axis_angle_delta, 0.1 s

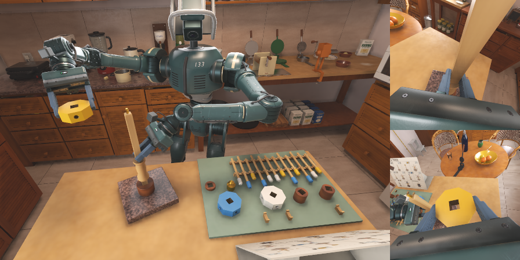R 641 -130 388, 52 57 -64, 74 -68 -1, 80. L 586 5 206, 61 -56 -56, -67 -74 1, 20. Base. Camera 996 376 655, -77 -30 -56, -35 94 -3

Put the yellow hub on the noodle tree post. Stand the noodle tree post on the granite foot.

right position: 0.1 0.0 0.0; rotation: 0.31 0.94 -0.12 0.1; gripper: 7.0
left position: 0.0 0.0 -1.4; rotation: 0.75 0.65 0.13 0.9; gripper: 0.0
base: 0.0 0.0 0.0
